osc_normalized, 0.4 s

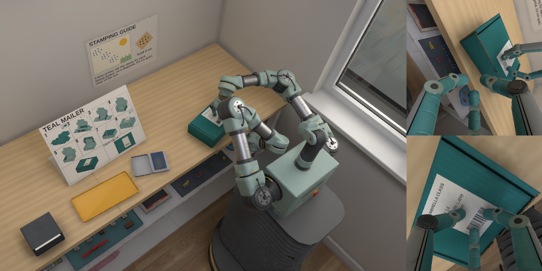R 516 -3 931, 3 1 -100, -97 -25 -3, 32, tips 0 -24 147, 21 12 147, -21 12 147. L 345 18 941, 75 15 -64, 63 13 77, 22, tips 0 19 146, 17 -10 147, -17 -9 147. Base. Camera -280 935 2360, 42 -44 -79, -62 -78 11

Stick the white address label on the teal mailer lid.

[-0.002, 0.000, 0.241, 0.000, 0.000, 0.000, 0.54, 0.000, 0.000, 0.000, 0.000, 0.000, 0.000, 0.000, 0.000, 0.000, 0.003, 0.000, -0.001, 0.000, 0.000, 0.000, 0.68, 0.000, 0.000, 0.000, 0.000, 0.000, 0.000, 0.000, 0.000, 0.000, 0.000, 0.000, 0.000]
